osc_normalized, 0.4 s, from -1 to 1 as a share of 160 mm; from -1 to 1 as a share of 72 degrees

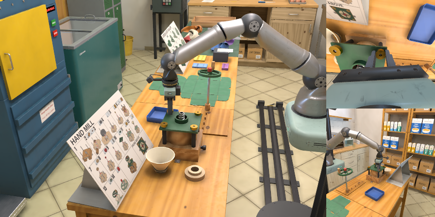R 657 176 159, 0 0 -100, 18 -98 0, 27. Base. Camera 382 1473 851, 20 -87 -46, -98 -22 -2

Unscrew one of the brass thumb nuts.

[-0.001, -0.002, 0.001, 0.001, -0.001, 0.673, 0.69, 0.000, 0.000, 0.000]
